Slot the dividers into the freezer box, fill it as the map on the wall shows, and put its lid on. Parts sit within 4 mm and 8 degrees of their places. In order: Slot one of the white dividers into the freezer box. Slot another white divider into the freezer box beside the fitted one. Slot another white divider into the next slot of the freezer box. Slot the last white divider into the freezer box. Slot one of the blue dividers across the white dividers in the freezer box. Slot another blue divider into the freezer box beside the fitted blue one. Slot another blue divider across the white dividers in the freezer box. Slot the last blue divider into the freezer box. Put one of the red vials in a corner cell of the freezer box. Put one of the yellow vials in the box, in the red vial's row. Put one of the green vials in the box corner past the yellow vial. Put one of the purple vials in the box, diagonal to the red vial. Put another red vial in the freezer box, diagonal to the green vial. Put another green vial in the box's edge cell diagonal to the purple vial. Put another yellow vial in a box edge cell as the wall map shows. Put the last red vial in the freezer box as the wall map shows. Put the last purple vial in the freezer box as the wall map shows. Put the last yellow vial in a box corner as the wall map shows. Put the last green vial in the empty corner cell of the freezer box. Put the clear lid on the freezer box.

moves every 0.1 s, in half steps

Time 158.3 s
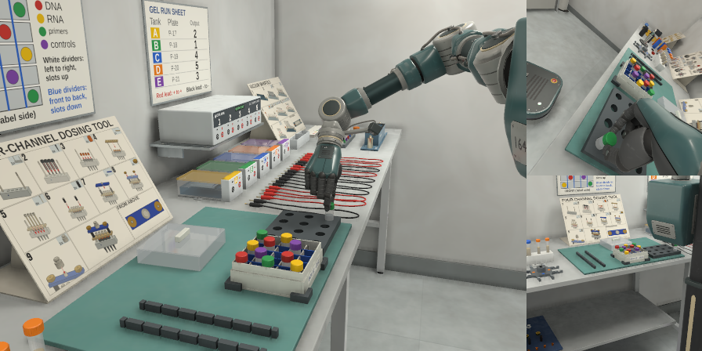C517 R538593502500600500466500406008t515530624i515563625m507543573r490541565l479539559e613506520

R501474496t501511497i502490497m500500497r500500497l501500497
R501446496m500500497r500500497
R498416489m500500497r500500497l501501497
R495402476i501490497m500500497r500500497
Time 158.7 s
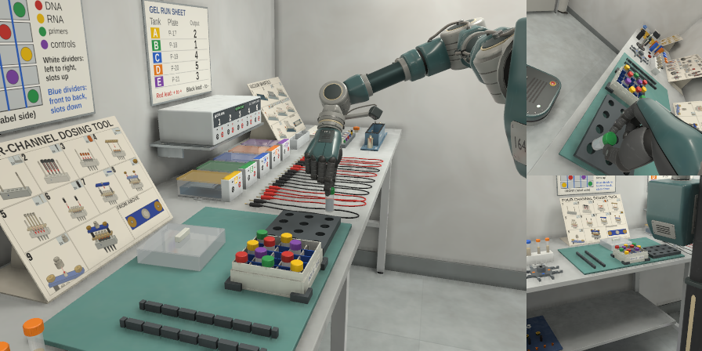C517 R537581501500600500466500406007t515531624i516563625m507544569r490541561l479540555e617503519

R484424441t501511497m500500497r500500497l500500498
R473458405499500502500m500500497l500500498
R465484385m500500497r500501497l500500498
R463494381
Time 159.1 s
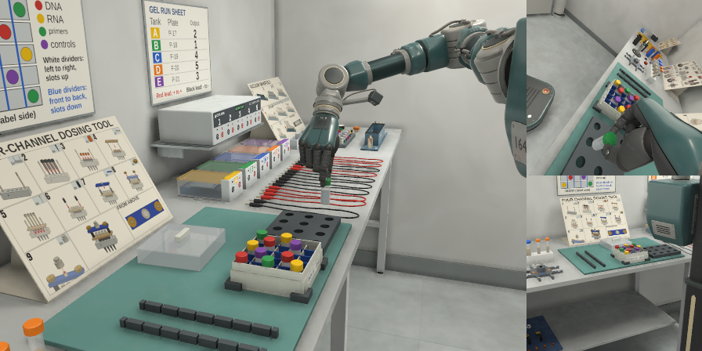C517 R532573482499600500466500406007t515531624i515563625m507544565r490541558l479540553e616503519

R464500380i502489497m500501497l500501499
R464502380499498502500r499501499l500501499
R467508386
R470516399499500502500
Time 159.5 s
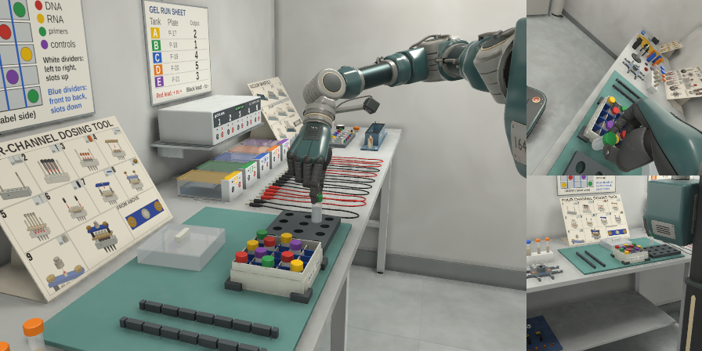C517 R526574462499600500467500406008t515531624i516563625m507545563r490542557l479541552e603511521

R480526426r500501499l500501499
R490530453
R497520478499500502500
hold
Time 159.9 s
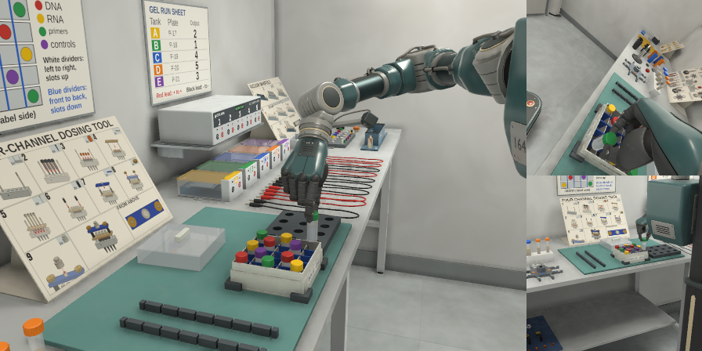C517 R522579451499600499466499406008t515531624i516563625m507545563r490543556l478542551e594518520

hold
hold
R503508500
R503516500
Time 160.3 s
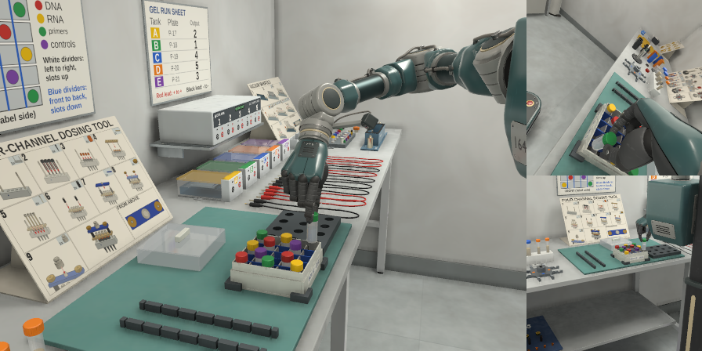C517 R522580451498600499466499406008t515531624i516563625m507545563r490543556l478542551e594518520

R503520500
R501520498
R501522498500500500500
R501524498
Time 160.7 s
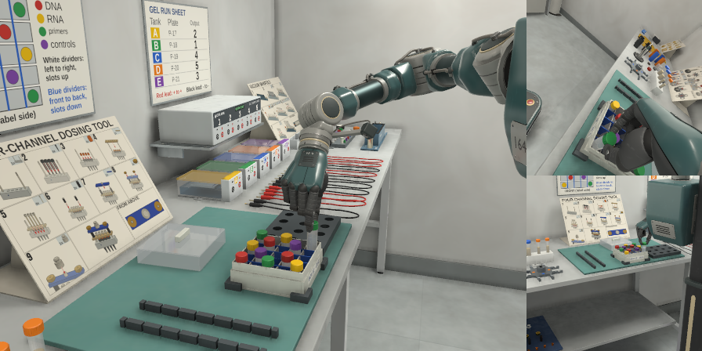C517 R522584451498600499466498406008t515531624i516563625m507545563r490543556l478542551e594519520

R501528498
R502530497
R502528497
R501522498
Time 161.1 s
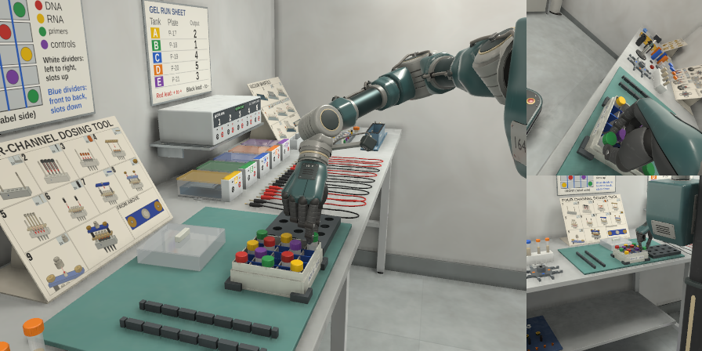C517 R523591451499600499466498406008t515531624i516563625m507545563r490543556l478542551e593521520

R501512498
hold
hold
hold
R501502498t501508498i501492498
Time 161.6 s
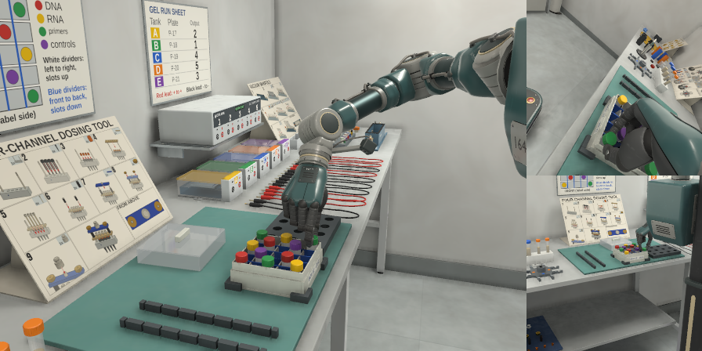C517 R522592451499600499466498406008t515531624i516563625m507545563r490543556l478542551e593521520

Rt500503499i500497499
Rt500499500i500501500
Rt500499500i500501500
Rt500498500i500502500
Rt500498500i500502500
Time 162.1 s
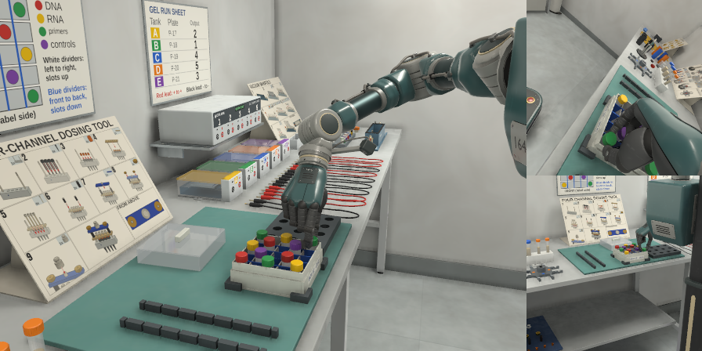C517 R522592451499600499466498406010t515529624i515565625m507545563r490543556l478542551e593521520

Rt500495500i500505500m500500502r500499501l500499501
Rt500495500m500499506r500497503
Rr500498506l501498505
Rt500499500m499500506r500499504l501499504
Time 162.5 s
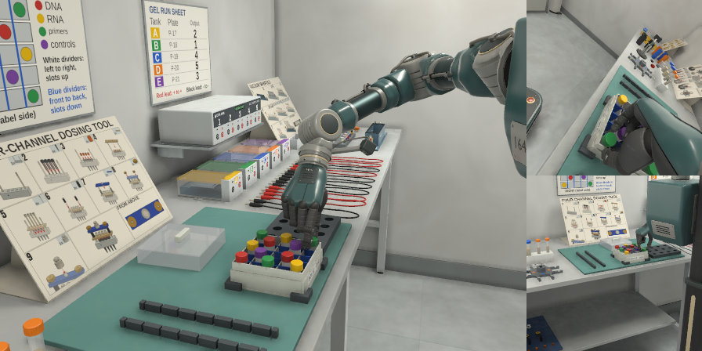C517 R522592451499600499466498406018t515524624i515569625m507544568r490540559l478540552e593521520

R500480497t500494500i499506500m499500506r500500503l501498504
R496452499t500489500i499511500r500500502l500499504
R464444508t500484500i500515500m500500502r500500502l500500504
R423456520501498498500m500500501r500500502e449512492
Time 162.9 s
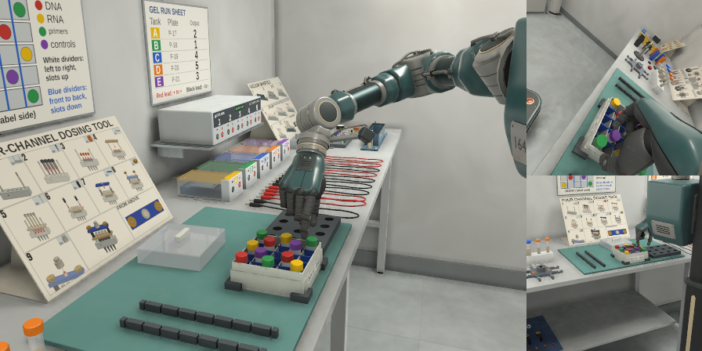C517 R521586451498600499466498406029t515517624i515577625m506544573r490540563l479539557e592520520

R390476528501496498500r500500502
R375490532501496498500r500500502
R375498532500496500500r500500502
R376498533502496501500
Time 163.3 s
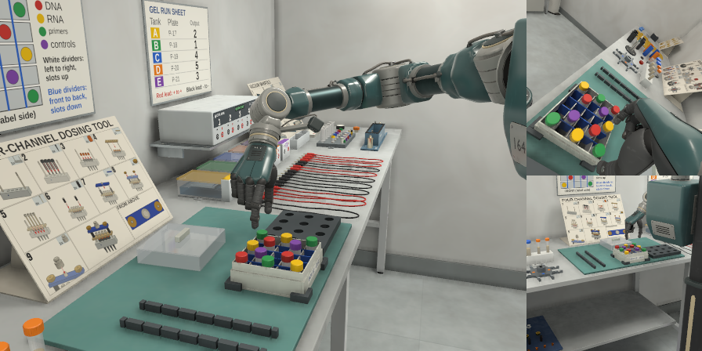C517 R498582457500600499468499405043t515507624i515586625m506544574r490540565l478540559e574527515

R378498535502496501500
R376498533e394514442
R382506532503498500500
R390516531504496501500
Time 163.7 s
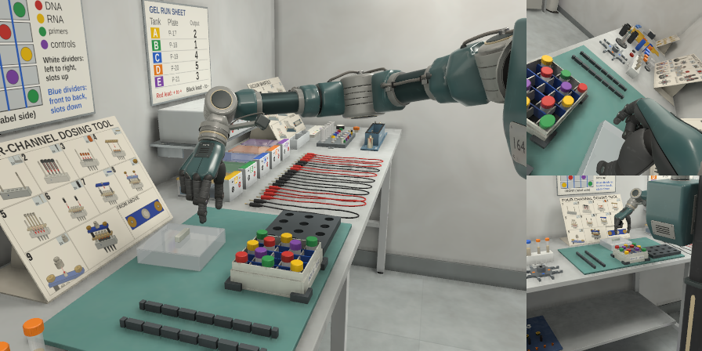C517 R469582465501600499471499404043t515507624i515586625m506544574r490540566l479540559e553530503

R416530523
R445536514
R474530508502500501500
hold
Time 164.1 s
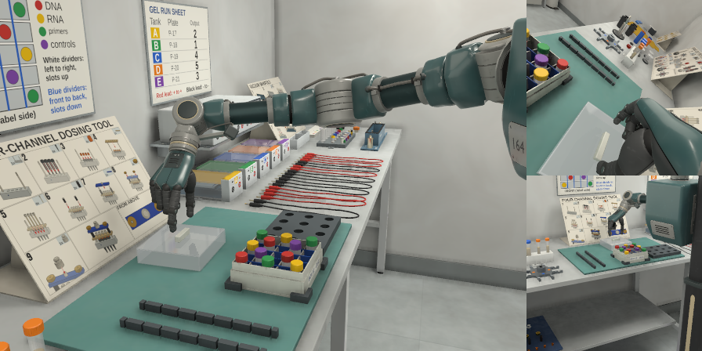C517 R456589469501600500473500404043t515507624i515586625m506544574r490540566l479540559e540532490

R500504500
R502500497
hold
hold
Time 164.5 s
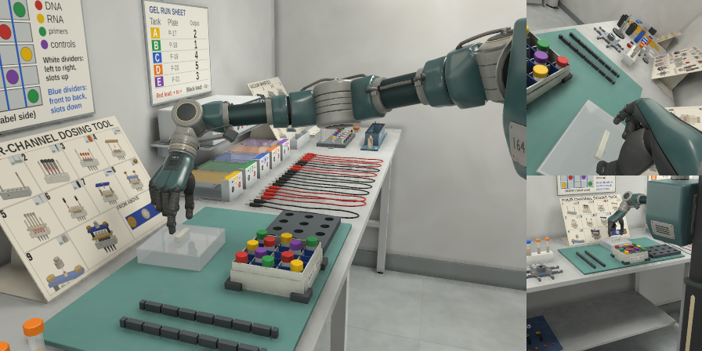C517 R456590469501600500473500404043t515507624i515586625m506544574r490540566l479540559e540533490

hold
R504498498
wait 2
Rt500501500i500499500
R504506498t500505500i500495500
R504516498
R504524498t500505500i500495500
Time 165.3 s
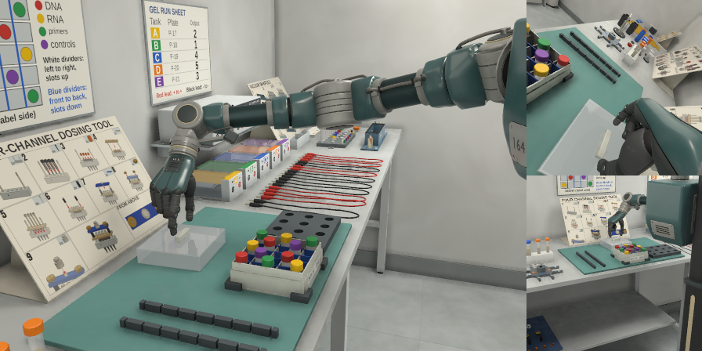C517 R456591469501600500473500404037t515510624i515582625m506544574r490540566l479540559e540533490

R501526498t500504500i500495500
R501520498t500504500i500495500
R501514498t500504500i499495500
Rt500504500i499495500
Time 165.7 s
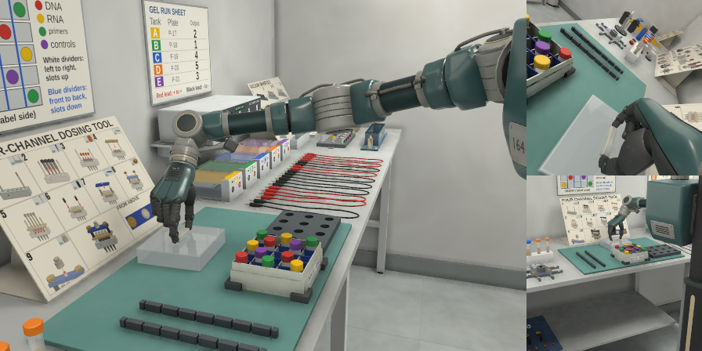C517 R456595469501600500473500404032t515514624i515577625m506544574r490540566l479540559e539535488

R504502498t500502500i500497500
Rt501507500i501493499m500500499r500500498l500500499
Rt501512499i502488498m500500497r500500497l501500497
Rt501513499i502487498
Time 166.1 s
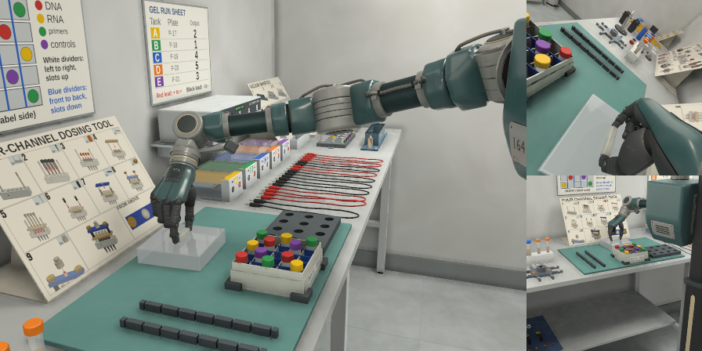C517 R456596469500600500473500404029t515515624i515576625m506544572r490540564l479540558e539536488

Rt501514498i502486498m500500497r500500497
Ri501486498m500500497r500500497l500500498
Rm500500497l500500498
R502494497m500500497r500500497l500500498
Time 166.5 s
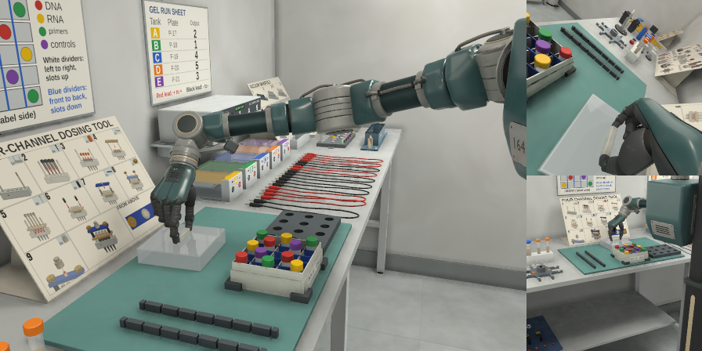C517 R456596469501600500473500404029t515516624i515575626m506544569r490540561l479540555e539536488

R502472497m500500497l500501498
R504442498m500500497r500501497l500501498
R509408494502500501500e508458526
R519394487503502500500m500501497l500501498
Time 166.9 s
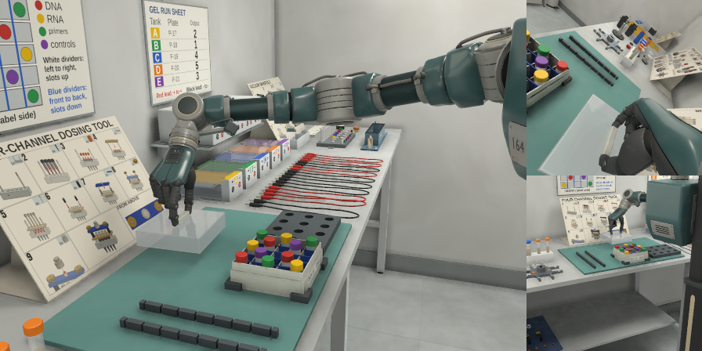C517 R456586469500600500473501404029t515516624i515575626m506544565r490541558l479541553e541531491

R545414469506504499500r500501499
R577450450506504499500
R601480437504504498500
R608492430504504498500r499501499e571492552
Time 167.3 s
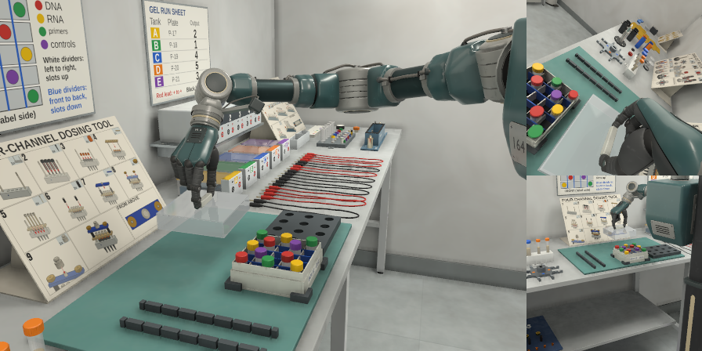C517 R470574461501600505470505405029t515516624i515575626m506545563r490541557l478541552e552527503

R610498427505504496500
R608498428505504496500
R604502430505504496500
R597506435504504498500
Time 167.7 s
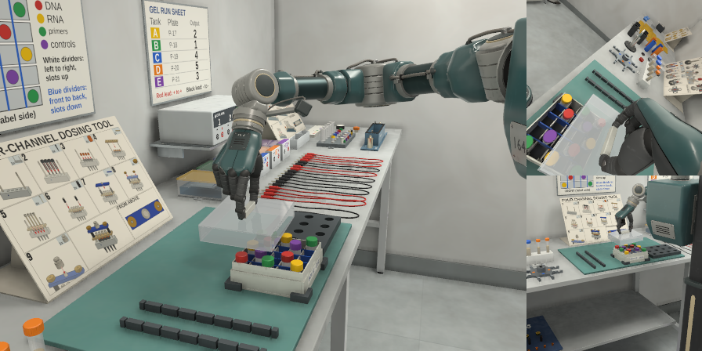C517 R494574446503600509467510406029t515516624i515576626m506545563r490542556l478542551e564525511

R577514450502504497500
R551520468
R525516483501502498500
R509506492
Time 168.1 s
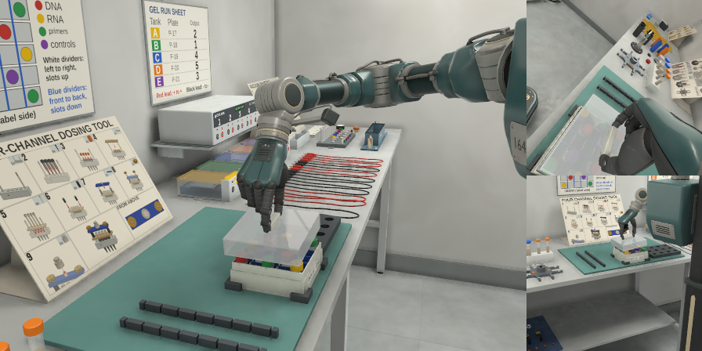C517 R504577440504599511465511407029t515516624i515576626m506545563r490542556l478542551e568525513

hold
hold
R506504499501498498500
R509510502501496498500
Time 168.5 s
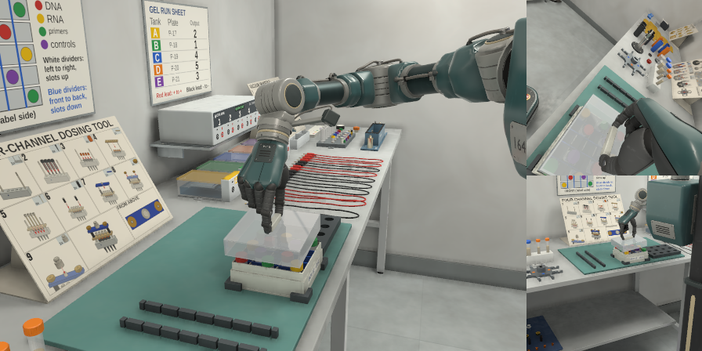C517 R504578440504599511466512407029t515516624i515576626m506545563r490542556l478542551e568526513

R512516501
R509518502
R507518500501500498500
R503514502500500500500
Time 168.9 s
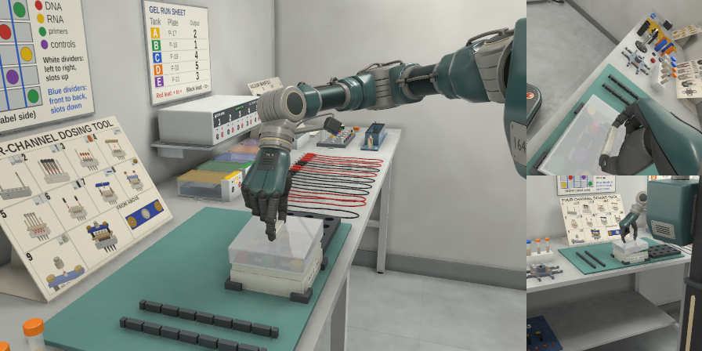C517 R505581441505599511467512407029t515516624i515576626m506545563r490542556l478542551e569527513

R504512505496500502500
R506510509493500502500t500513498r500501499l500500499
R507510510489500505500
R506510509486500505500
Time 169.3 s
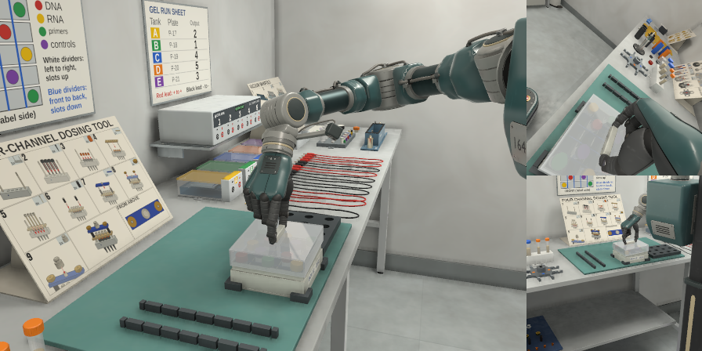C517 R506584442503600506467507406029t515516624i515576626m506545563r490543556l478542551e573527514

R504512508489500505500
R502512504492500504500
R503512500
R502510497
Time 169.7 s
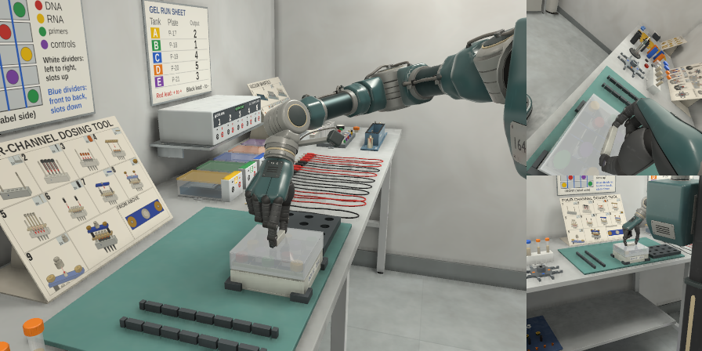C517 R506587443501600500466500406029t515516624i515576626m506545563r490543556l478542551e576527515

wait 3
R501498498t500507499i501493499
Rt501500500i500499500
R501496498t500499500i500501500
Rt500498500i500501500
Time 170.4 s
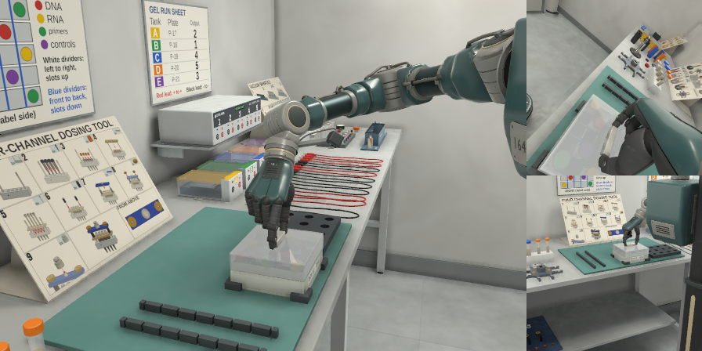C517 R506587443501600500466500406032t515514624i515577626m506545563r490543556l478542551e576528515

Rt500498500i500502500
Rt500497500i500502500
Rt500494500i500508500m500499504r500499504l501499503
Rt500501500i500502500m500499507r500499503l500499503
R502482497t500496500i500506500m500498507r500498507l501498506
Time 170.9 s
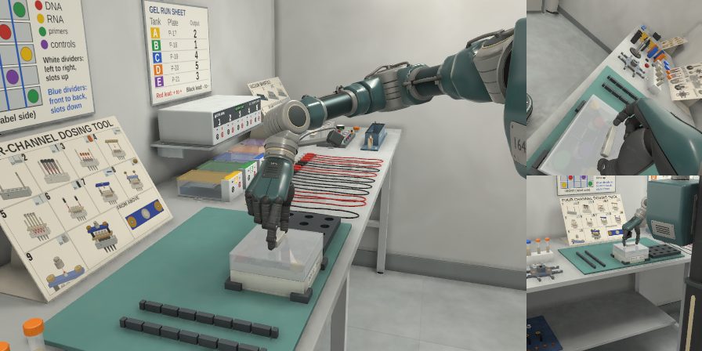C517 R506587443501600500466500406037t515511624i515583626m506543568r490542559l478541553e576527515

R502460497t500492500i500508500m500500506r500499504l500499503e502482504
R506432502t500485500i500514500m500500505e507470508
R512412507t500483500i500516499r500500502l500500502
R530406520t501485499i501514498r500500502
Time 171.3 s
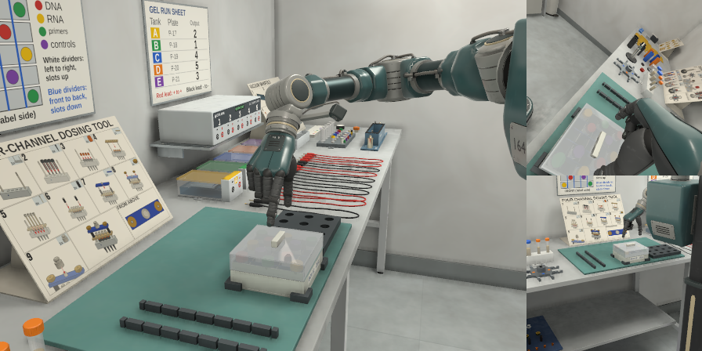C517 R508572445501600500466500406062t515494624i515600625m506543574r490541563l478539557e577523516

R545412533r500500502
R552424541t500496499r500500502l501500502
R549436538
R536452529
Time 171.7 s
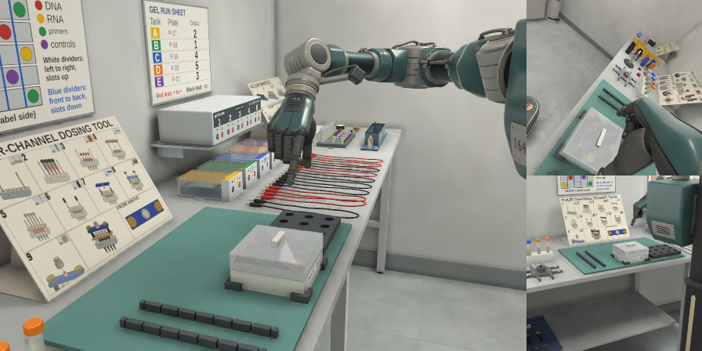C517 R517557453500600500466500406071t515488623i516605624m506543574r490541565l479539559e589516520

R524468518r500499501
R511484508
R506494502
hold
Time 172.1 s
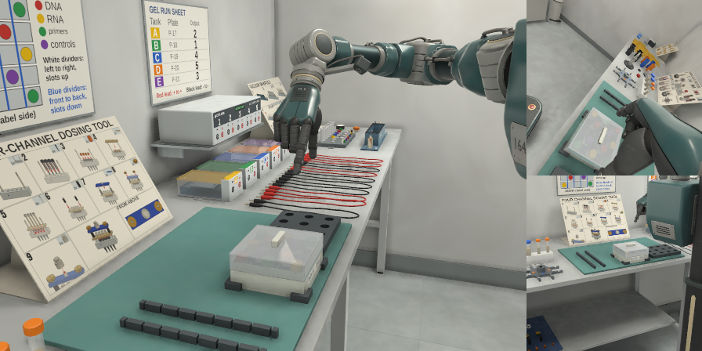C517 R519554455501600500466500406071t515488623i516605624m506543574r490540566l479539559e593514520

hold
hold
hold
hold
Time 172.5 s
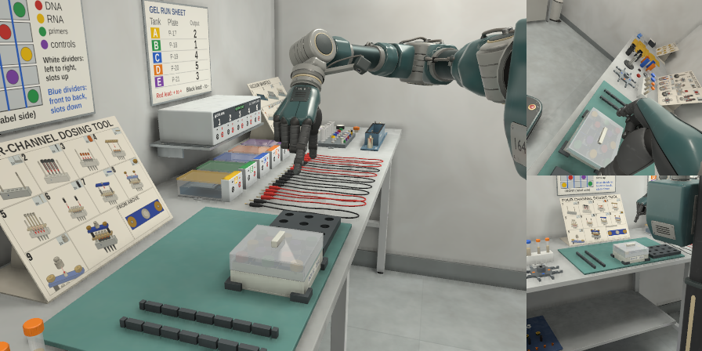C517 R519554455501600500466500406071t515488623i516605624m506543574r490540566l479539559e593514520

hold
hold
hold
hold
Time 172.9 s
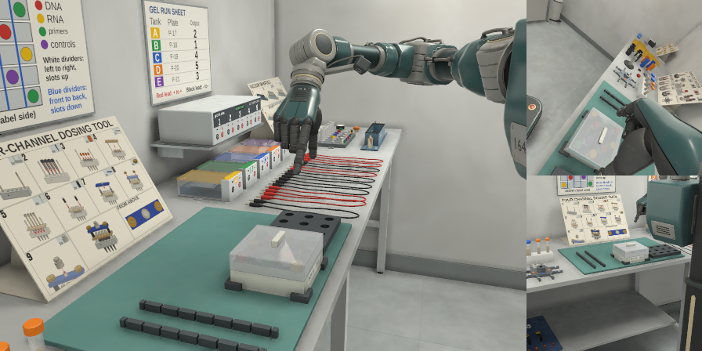C517 R519554455501600500466500406071t515488623i516605624m506543574r490540566l479539559e593514520

done
